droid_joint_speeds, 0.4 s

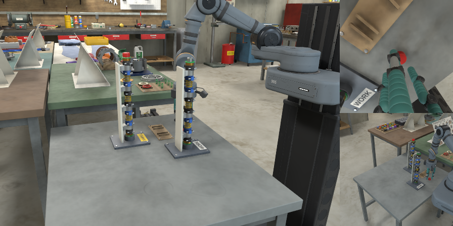R joints 80 -55 55 115 -2 13 -16, 383 -294 41, -1 1 -100, -25 -97 -1, 48. Torso joints 764. Base. Camera 1031 709 529, -47 -82 -34, -87 49 1

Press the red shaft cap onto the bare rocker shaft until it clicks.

[-0.01, 0.01, 0.17, -0.06, 0.01, -0.14, 0.06, 0.76, 0.000, 0.000, 0.000, 0.000]
